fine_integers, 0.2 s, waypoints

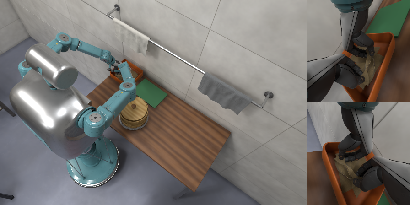R 561 46 32, -16 -8 -98, 89 43 -17, 2, tips 16 42 122, 21 58 125, 4 59 124. L 553 129 32, -16 7 -98, -90 41 17, 0, tips 17 -41 123, 21 -57 125, 4 -56 124. Base. Camera -130 -669 1372, 42 27 -87, 62 -78 6
56069,4620,3186,-16199,-25748,2286,170,1648,4189,12224,2096,5849,12465,383,5869,12423,55257,12862,3171,16453,-25518,-2222,0,1687,-4132,12304,2087,-5658,12470,385,-5593,12393,0,0,0

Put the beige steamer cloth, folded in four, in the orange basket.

56045,4481,3186,-16219,-25748,2273,2023,1448,2689,12424,2096,6549,12565,383,6569,12523,55121,12886,3170,16453,-25532,-2199,1694,1487,-2932,12504,2087,-6258,12570,385,-6293,12593,3,-11,-1
